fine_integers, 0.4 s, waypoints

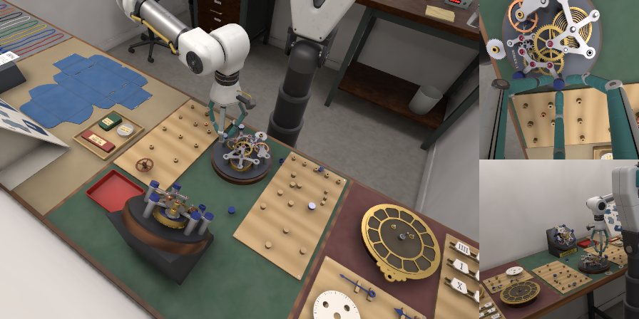R 342 -103 941, 0 0 -100, 77 -63 0, 26, tips 0 -19 200, 17 10 200, -16 10 199. Camera 827 175 1547, -56 -25 -79, -50 86 8
34222,-10319,94136,-28341,-13445,-14,2563,0,-1921,19956,1666,994,19955,-1623,995,19930

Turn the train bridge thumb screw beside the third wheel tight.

34236,-10342,94211,-17860,-25771,-57,2581,0,-1861,19952,1673,1008,19952,-1630,1009,19927
